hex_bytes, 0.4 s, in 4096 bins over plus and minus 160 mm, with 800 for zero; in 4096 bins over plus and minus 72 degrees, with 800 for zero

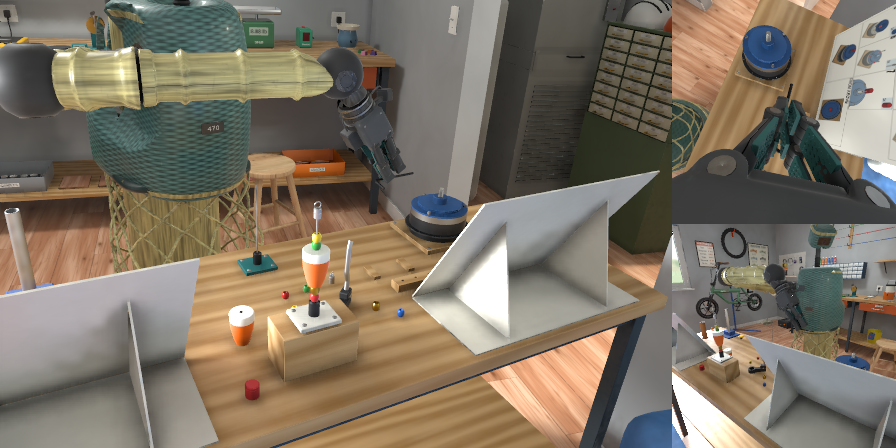R 125 388 1057, 49 83 27, 50 -1 -87, 3. Camera 613, 2 44 90, 100 -5 0

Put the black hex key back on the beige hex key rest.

6718249F37D682082FFFF
